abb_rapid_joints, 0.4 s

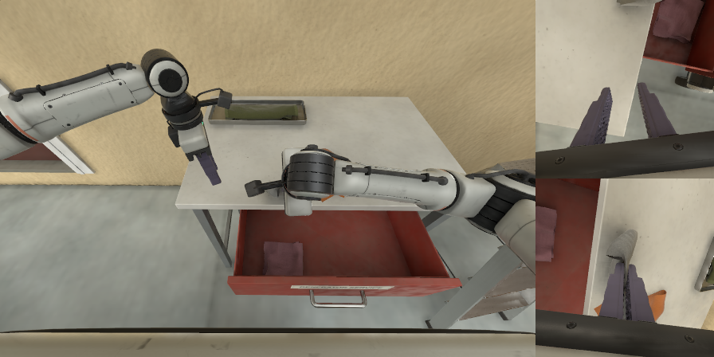R joints 62 26 -80 119 35 -95 -8, 467 -50 882, 53 4 -85, 84 5 53, 4. L joints 81 36 -81 94 86 -89 -13, 489 143 911, 0 -11 -99, -94 -34 4, 39. Torso joints 366. Base. Head 0 52. Camera 145 0 1328, 62 0 -79, 0 -100 0
T_ROB_R: MoveAbsJ [62.5,25.6,-80.2,118.8,34.6,-95.0,-8.3], vmax, fine, tool0;
T_ROB_R: g_MoveTo 4.5;
T_ROB_L: MoveAbsJ [80.9,36.5,-81.5,93.9,86.4,-88.6,-13.4], vmax, fine, tool0;
T_ROB_L: g_MoveTo 38.8;
Set_torso [366.3];
Set_base [0.0,0.0,0.0];
Set_head [0.1,51.9];

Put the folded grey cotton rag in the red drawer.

T_ROB_R: MoveAbsJ [66.8,22.3,-72.4,110.1,51.5,-100.1,-13.3], vmax, fine, tool0;
T_ROB_R: g_MoveTo 0.0;
Set_base [-0.1,0.0,0.0];
Set_head [0.1,52.1];
